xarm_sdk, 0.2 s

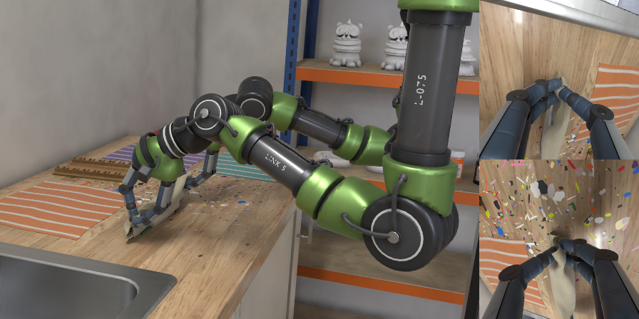R 525 -109 964, 33 0 -94, -94 4 -33, 0, tips 0 -7 143, 12 8 145, -12 7 145. L 522 119 964, 34 0 -94, 94 6 34, 0, tips 0 6 146, 12 -5 147, -12 -5 148. Base. Camera 86 950 1330, 28 -92 -27, -95 -30 5
right.set_servo_cartesian([524.5, -108.6, 964.0, -160.5, 1.0, -92.0])
right.set_gripper_position(0)
right.move_thumb(0.0, -6.9, 142.7)
right.move_index(11.5, 7.7, 144.7)
right.move_middle(-11.5, 7.0, 144.9)
left.set_servo_cartesian([521.6, 119.4, 963.6, 160.3, 1.0, 93.2])
left.set_gripper_position(0)
left.move_thumb(0.0, 6.0, 146.3)
left.move_index(11.5, -5.2, 147.2)
left.move_middle(-11.5, -5.5, 147.7)
base.move(0.0, 0.0, 0.0)

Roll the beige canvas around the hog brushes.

right.set_servo_cartesian([512.5, -108.8, 958.5, -158.0, 1.2, -91.9])
right.move_thumb(0.0, 0.0, 139.6)
right.move_index(11.5, 2.7, 142.3)
right.move_middle(-11.5, 1.1, 142.5)
left.set_servo_cartesian([509.6, 119.2, 958.1, 157.8, 1.0, 93.2])
left.move_thumb(0.0, -10.3, 138.5)
left.move_index(11.5, 7.5, 141.4)
left.move_middle(-11.5, 8.2, 141.6)
